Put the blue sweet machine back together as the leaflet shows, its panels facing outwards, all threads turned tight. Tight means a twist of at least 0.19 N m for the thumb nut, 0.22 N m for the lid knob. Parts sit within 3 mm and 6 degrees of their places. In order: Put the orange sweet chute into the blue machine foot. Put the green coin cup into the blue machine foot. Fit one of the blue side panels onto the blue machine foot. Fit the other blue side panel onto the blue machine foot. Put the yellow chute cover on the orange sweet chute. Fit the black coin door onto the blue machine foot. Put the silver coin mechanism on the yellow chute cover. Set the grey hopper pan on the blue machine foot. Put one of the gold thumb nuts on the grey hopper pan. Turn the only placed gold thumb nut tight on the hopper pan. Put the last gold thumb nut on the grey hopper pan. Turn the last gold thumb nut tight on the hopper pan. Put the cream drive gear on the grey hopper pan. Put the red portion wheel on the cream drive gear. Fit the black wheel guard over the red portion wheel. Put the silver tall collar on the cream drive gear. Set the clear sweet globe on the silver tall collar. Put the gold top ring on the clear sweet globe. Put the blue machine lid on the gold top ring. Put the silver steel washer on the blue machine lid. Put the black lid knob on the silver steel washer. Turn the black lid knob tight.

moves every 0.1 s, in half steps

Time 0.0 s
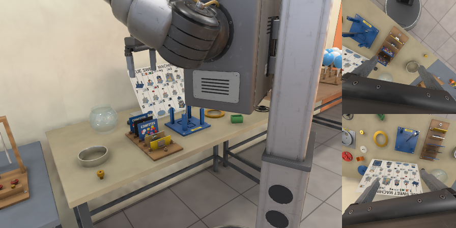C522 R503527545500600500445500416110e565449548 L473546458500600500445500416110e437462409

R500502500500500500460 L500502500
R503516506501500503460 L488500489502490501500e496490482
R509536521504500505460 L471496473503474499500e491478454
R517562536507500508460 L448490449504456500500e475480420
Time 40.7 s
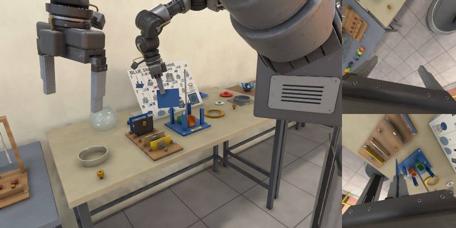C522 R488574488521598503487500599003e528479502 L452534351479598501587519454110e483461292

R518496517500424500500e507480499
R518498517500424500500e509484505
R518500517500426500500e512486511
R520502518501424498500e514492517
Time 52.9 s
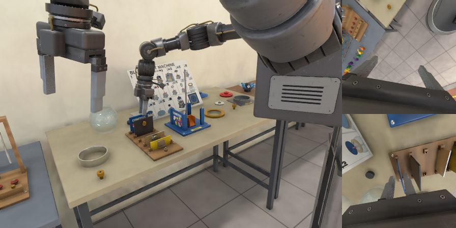C522 R460604505482598489554500416024e531521514 L452534351479598501587519454110e483461292

R498528499
R498518499
hold
R500502500
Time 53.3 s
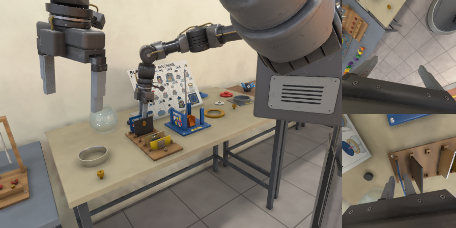C522 R459607504482598489554500416024e530523513 L452534351479598501587519454110e483461292

hold
hold
R500502500500500500476
R500502500
hold
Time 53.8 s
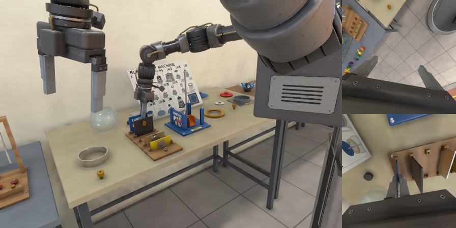C522 R459607504482598489554500416004e530523513 L452534351479598501587519454110e483461292

hold
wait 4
R500486500
R502468501
R501450503500498500500
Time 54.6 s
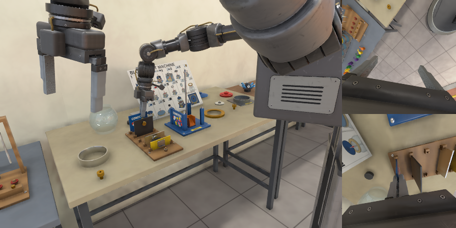C522 R459605504482598489554500416003e530521514 L452534351479598501587519454110e483461292

R504444505500494500500
R510436510500486500500e508450518
R517432518500478500500e514438524
R527432530500472500500e521436532
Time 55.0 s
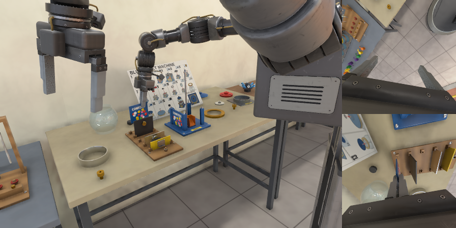C522 R461592507483598488561501421003e532512517 L452534351479598501587519454110e483461292

R536438538498468499500e528444533
R548446553500462500500e538446539
R560450566500456500500e545446543
R572456573500450500500e550446543
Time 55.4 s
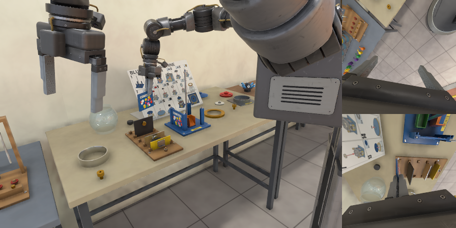C522 R470581516487598484579501439003e540501525 L452534351479598501587519454110e484461292

R579460577500446500500
R585468573500442500500
R589470571500440500500
R594474562501440498500
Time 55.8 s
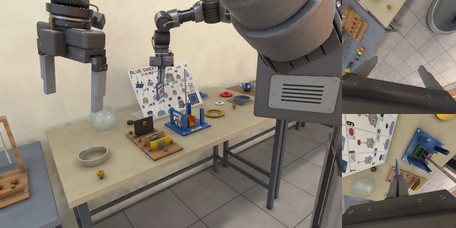C522 R486573531493598480596501473003e551493533 L452534351479598501587519454110e483461292

R599480553501440498500
R595488538500446500500
R592494527500450500500
R586504513500456500500e556482526
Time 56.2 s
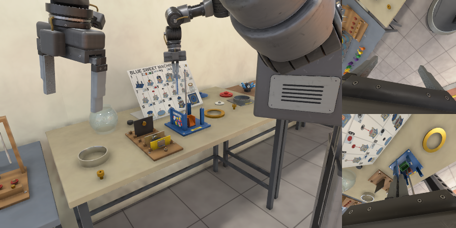C522 R505570539501598479599501510003e563488539 L452534351479598501587519454110e483461292

R579514502501460498500
R568522487499464497500
R559526475498466499500
R547528464500470500500
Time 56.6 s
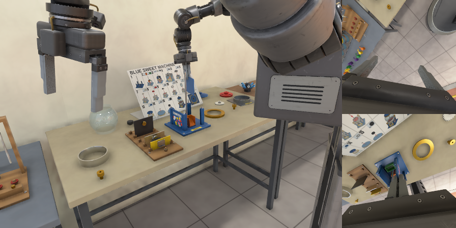C522 R519574537507598480593500536003e573487543 L452534351479598501587519455110e483461292

R537528456500472500500
R523526453500474500500
R512520457498478499500
R504512471498486499500
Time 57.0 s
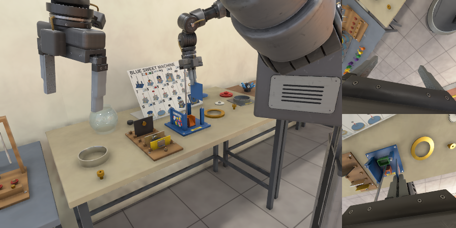C522 R525579528510598482585500552003e575488545 L452534351479598501587519455110e483461292

R501506485500494500500
hold
hold
hold
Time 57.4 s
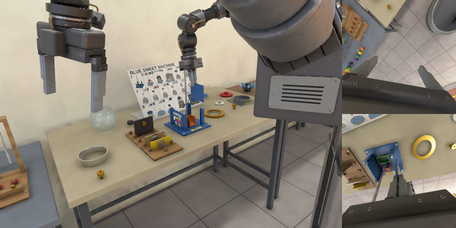C522 R525579527511598482584500554003e574489545 L452534351479598501587519454110e483461292

hold
hold
R494510494496500498500
R487518491495500497500
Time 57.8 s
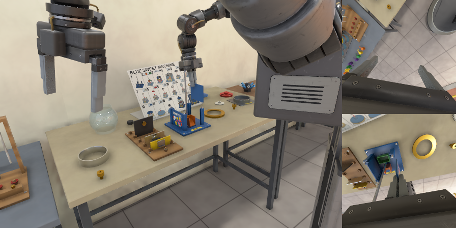C522 R524580526512598481584501554003e574489544 L452534351479598501587519454110e483461292

R484524491495500497500
R488524493
R493520496498500499500
R499516497
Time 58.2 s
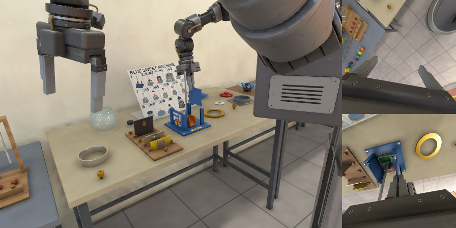C522 R522584525513597479584500554003e570492543 L452534351479598501587519454110e483461292

R500512500
R500510500
R496508500
R494506499
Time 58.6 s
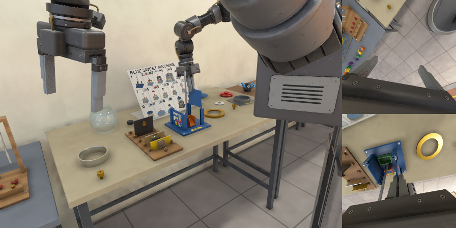C522 R521586525513597479584501554003e569493543 L452534351479598501587519454110e483461292

R495504502
R499504502
R503506504
R505508503
